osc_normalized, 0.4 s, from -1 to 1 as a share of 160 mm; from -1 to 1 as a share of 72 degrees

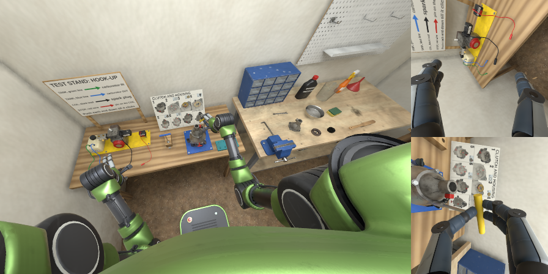R 651 -122 1144, 82 37 -43, 39 17 90, 7, tips 0 -12 144, 12 12 146, -12 12 146. L 426 385 1147, 69 33 -65, -58 -28 -76, 126, tips 0 75 145, 12 -74 147, -12 -74 147. Base. Head -12 58. Camera 101 -14 1834, 52 -11 -85, -21 -98 0

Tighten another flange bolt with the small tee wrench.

[0.080, 0.041, 0.002, -0.040, 0.080, 0.006, 1.00, 0.000, 0.000, 0.000, 0.000, 0.000, 0.000, 0.000, 0.000, 0.000, 0.000, 0.000, 0.000, 0.000, 0.000, 0.000, -1.00, 0.000, 0.000, 0.000, 0.000, 0.000, 0.000, 0.000, 0.000, 0.000, 0.000, 0.000, 0.000, 0.000, 0.000]
